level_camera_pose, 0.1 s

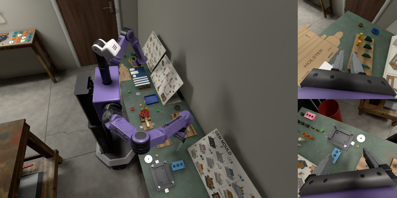R 188 967 406, -33 83 -45, -80 0 60, 94. L -128 1077 1372, -50 66 56, 74 0 67, 24. Base. Camera 1171, 3 78 63, 100 -4 0
R547742351467583455420500560094 L468769593450566556574500567024 B500500500

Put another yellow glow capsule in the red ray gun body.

L466774607464565567588500548024
